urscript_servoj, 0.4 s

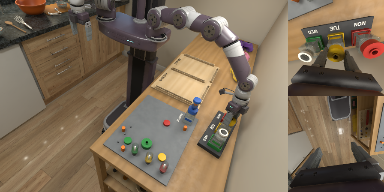R joints -13 0 15 126 0 39 13, 325 -127 1196, 0 0 -100, 0 100 0, 94. L joints 75 72 3 56 3 41 -14, 216 743 993, 7 13 -99, -89 45 -1, 51. Torso joints 884. Base. Camera 940 590 1641, -65 -31 -69, -52 85 10
servoj([-0.2223, 0.0046, 0.2632, 2.2009, 0.0014, 0.6740, 0.2211]) # right
rq_move(0) # right
servoj([1.3110, 1.2572, 0.0476, 0.9714, 0.0560, 0.7200, -0.2491]) # left
rq_move(116) # left
set_torso([0.884])
set_base([0.000, 0.000, 0.0000])

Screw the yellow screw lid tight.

servoj([-0.2207, 0.0050, 0.2635, 2.2007, 0.0018, 0.6734, 0.2193]) # right
servoj([1.3425, 1.3018, 0.0326, 0.8957, 0.1691, 0.8173, -0.9778]) # left
rq_move(132) # left
set_base([0.000, 0.000, -0.0001])
